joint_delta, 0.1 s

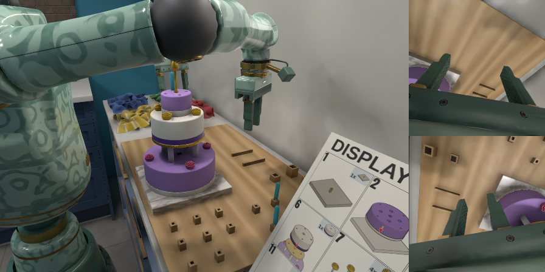R joints 111 25 -106 75 -107 101 -112, 568 -163 189, 0 -1 -100, -79 -61 0, 33. L joints 106 52 -95 113 -110 96 -38, 452 195 193, 5 -18 -98, 94 34 -1, 80. Torso joints 341. Base. Camera 256 -721 431, 29 87 -40, 95 -32 -1

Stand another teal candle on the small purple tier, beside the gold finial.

R465533486476500457399500 B500500500
